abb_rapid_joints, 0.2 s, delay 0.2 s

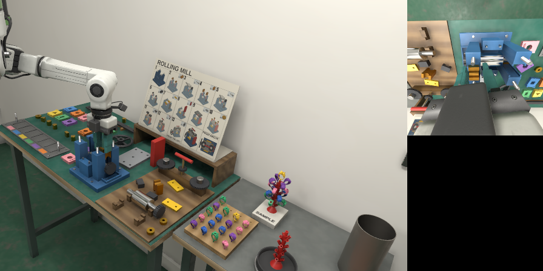R joints -72 75 104 118 -70 -84 114, 668 58 143, 0 -2 -100, -30 95 -2, 35. Torso joints 565. Base. Camera 180 -851 741, 66 60 -46, 71 -69 12
MoveAbsJ [-72.2,74.6,104.4,118.0,-70.1,-84.2,113.8], vmax, fine, tool0;
g_MoveTo 34.7;
Set_torso [564.6];
Set_base [0.0,0.0,0.0];

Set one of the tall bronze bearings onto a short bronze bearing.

MoveAbsJ [-73.1,73.9,104.0,118.7,-69.0,-86.1,106.1], vmax, fine, tool0;
g_MoveTo 49.7;
Set_base [0.1,-0.1,0.0];
